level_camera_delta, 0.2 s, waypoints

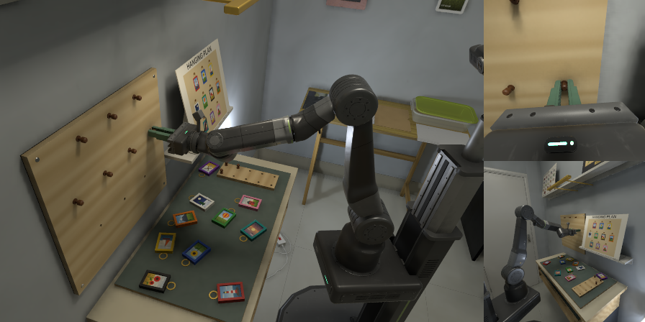R -233 565 904, -95 0 31, 31 0 95, 12. Base. Camera 953, 3 59 81, 100 -6 0

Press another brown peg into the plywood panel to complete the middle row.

R502500500500500500517 B500500500
